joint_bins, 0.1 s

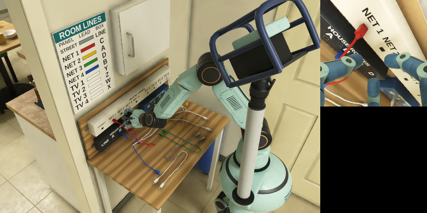R joints -30 26 117 60 -41 27, 578 182 245, 85 -14 -51, 10 -90 42, 33, tips 0 -24 147, 21 12 147, -22 12 146. Torso joints 301. Base. Camera -186 913 1200, 46 -61 -64, -80 -60 -1

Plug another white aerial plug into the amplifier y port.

127 128 129 144 122 127 59 128 128 128 128 128 128 128 128 128 128 128 128 128
